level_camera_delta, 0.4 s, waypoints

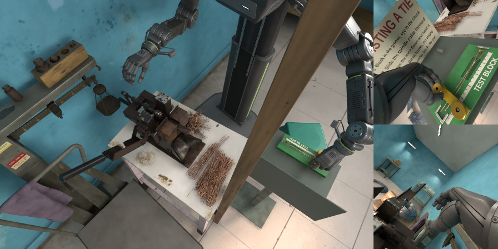R -201 639 557, -35 74 -57, -39 -67 -64, 35, tips 12 15 105, 18 63 106, 3 63 105, -10 64 102, -23 65 92. L 486 844 311, 10 99 6, 83 -12 55, 18, tips 12 -23 104, 20 -54 105, 5 -55 104, -8 -34 48, -18 -34 43. Base. Camera 925, -2 87 50, 100 2 0

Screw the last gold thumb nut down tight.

R500500500500500500501t500499500i500501500m500500500r500500500l500500500 L499500500500604502485t500494499i499503499m500502499r500500500l500499499 B500500500
